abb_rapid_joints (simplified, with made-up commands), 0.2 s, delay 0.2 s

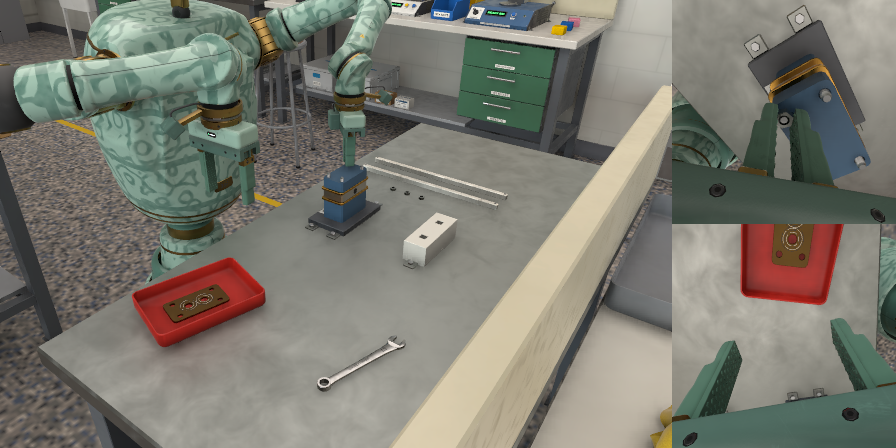R joints 121 53 -99 112 -112 115 -72, 450 -244 211, 0 0 -100, -100 -4 0, 74. L joints 130 30 -124 115 130 -76 141, 432 135 127, -1 0 -100, 72 -69 -1, 12. Torso joints 290. Base. Camera 1073 -790 629, -51 69 -51, 81 59 0
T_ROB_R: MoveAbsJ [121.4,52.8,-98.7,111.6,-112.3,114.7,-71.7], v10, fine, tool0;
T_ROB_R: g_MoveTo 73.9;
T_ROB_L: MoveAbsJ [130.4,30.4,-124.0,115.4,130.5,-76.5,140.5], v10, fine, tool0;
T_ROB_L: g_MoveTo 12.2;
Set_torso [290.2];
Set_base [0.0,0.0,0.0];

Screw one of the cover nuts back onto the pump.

T_ROB_R: MoveAbsJ [121.4,52.8,-98.7,111.7,-112.3,114.7,-71.6], v10, fine, tool0;
T_ROB_L: MoveAbsJ [122.5,34.5,-114.2,115.7,128.5,-86.1,97.2], v200, fine, tool0;
T_ROB_L: g_MoveTo 0.2;
Set_base [-0.1,0.0,0.0];
